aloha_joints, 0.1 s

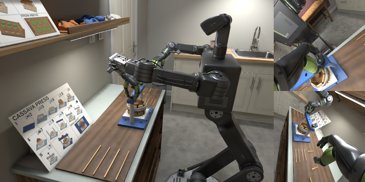R joints 110 95 -103 113 126 -56 -44, 394 -331 242, 16 22 -96, 56 78 27, 41, tips 15 19 124, 24 75 125, 6 75 125, -10 40 66, -21 40 59. L joints 101 13 -103 62 130 -114 -136, 463 99 217, 0 -1 -100, 99 -13 0, 25, tips 15 -24 124, 25 -64 126, 8 -63 126, -10 -43 56, -22 -42 51. Torso joints 432. Base. Camera 165 1076 699, 24 -88 -40, -96 -27 0
[1.768, 0.233, -1.798, 1.074, 2.264, -1.993, -2.381, 0.26, 0.015, -0.024, 0.124, 0.025, -0.064, 0.126, 0.008, -0.063, 0.126, -0.010, -0.043, 0.056, -0.022, -0.042, 0.051, 1.923, 1.653, -1.789, 1.976, 2.195, -0.977, -0.774, 0.43, 0.015, 0.019, 0.124, 0.024, 0.075, 0.125, 0.006, 0.075, 0.125, -0.010, 0.040, 0.066, -0.021, 0.040, 0.059, 0.432, 0.000, 0.000, 0.000]

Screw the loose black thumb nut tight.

[1.763, 0.265, -1.788, 1.081, 2.300, -1.949, -2.253, 0.42, 0.015, -0.019, 0.124, 0.025, -0.074, 0.125, 0.007, -0.074, 0.125, -0.010, -0.041, 0.060, -0.021, -0.040, 0.054, 1.923, 1.656, -1.789, 1.977, 2.195, -0.978, -0.774, 0.43, 0.015, 0.019, 0.124, 0.024, 0.075, 0.125, 0.006, 0.075, 0.125, -0.010, 0.040, 0.065, -0.022, 0.040, 0.059, 0.432, 0.000, 0.000, 0.000]
